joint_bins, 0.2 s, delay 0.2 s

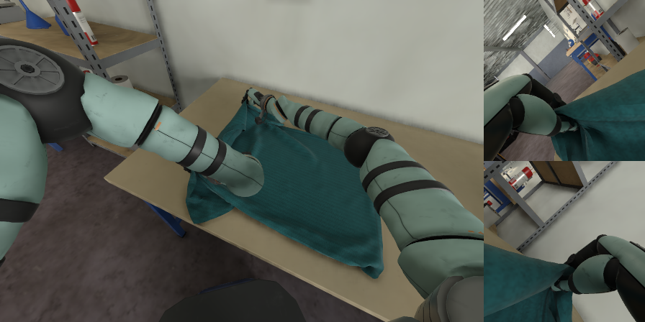R joints 83 45 -75 51 -139 -4 -131, 811 -178 79, 60 29 -75, 67 33 66, 0, tips 13 37 105, 19 44 106, 3 40 106. L joints 126 14 -113 100 133 -139 -144, 497 49 80, 35 36 -87, -47 -73 -49, 0, tips 13 -37 105, 19 -43 106, 3 -38 105. Torso joints 160. Base. Head -12 38. Camera 201 -20 465, 60 -16 -78, -20 -98 5

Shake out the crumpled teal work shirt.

148 120 78 114 139 117 164 0 128 128 128 128 128 128 128 128 128 112 141 144 129 116 134 114 1 128 128 128 128 128 128 128 128 128 128 128 128 128 128 128
